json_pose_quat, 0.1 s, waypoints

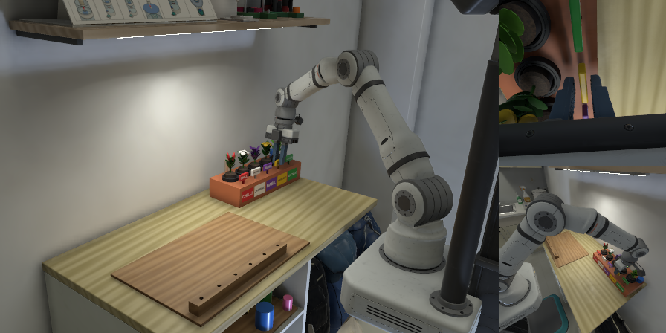R 629 -234 101, 0 15 -99, -100 3 1, 18. Base. Camera -215 1119 665, 55 -76 -35, -80 -59 3
{"arm": {"position": [0.629, -0.234, 0.101], "rotation": [0.051, -0.693, 0.717, 0.053], "gripper": 0.018}, "base": [0.000, 0.000, 0.000]}

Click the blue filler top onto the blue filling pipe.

{"arm": {"position": [0.629, -0.234, 0.102]}, "base": [0.000, 0.000, 0.001]}
